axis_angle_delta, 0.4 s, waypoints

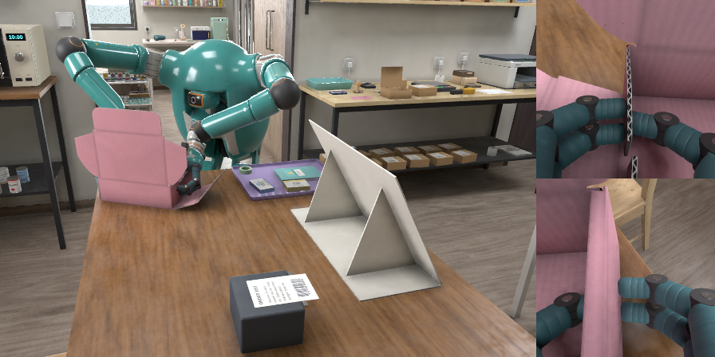R 584 -168 13, 66 -1 -75, -3 -100 -2, 5, tips 0 -21 128, 12 1 130, -12 1 131. L 596 65 35, 83 -3 -55, -2 -100 1, 0, tips 0 9 129, 12 -6 131, -12 -6 130. Base. Camera 1648 545 545, -91 -18 -38, -20 98 2

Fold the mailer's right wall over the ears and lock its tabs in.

right position: 0.0 0.0 -1.9; rotation: -0.60 -0.75 -0.28 2.7; gripper: 0.0; thumb: 0.0 0.4 -0.1; index: 0.0 -0.5 -0.2; middle: 0.0 -0.6 -0.3
left position: 0.1 -0.3 -0.2; rotation: -0.02 -0.86 -0.50 1.1; thumb: 0.0 -1.4 -0.9; index: 0.0 1.5 -1.2; middle: 0.0 0.9 -0.4
